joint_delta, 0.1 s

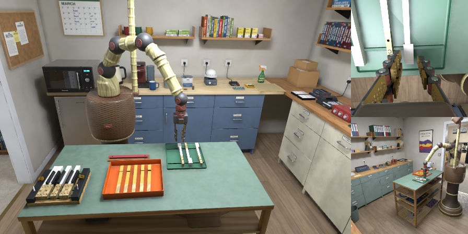R joints -53 35 34 75 0 36 54, 411 506 83, -1 0 -100, -2 -100 0, 30. Torso joints 403. Base. Camera 1715 334 853, -90 10 -42, 10 99 2

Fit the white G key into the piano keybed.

R500512503494500491500500 B500500500
